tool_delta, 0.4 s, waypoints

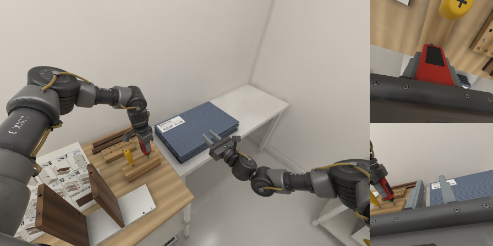R 105 517 493, -56 0 83, 83 0 56, 32. L -197 609 499, -1 100 -1, -67 1 75, 42. Base. Head 12 42. Camera 770, 0 67 74, 100 0 0

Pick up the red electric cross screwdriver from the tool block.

R501500499 L504510432499499497490 B500500500 E499500
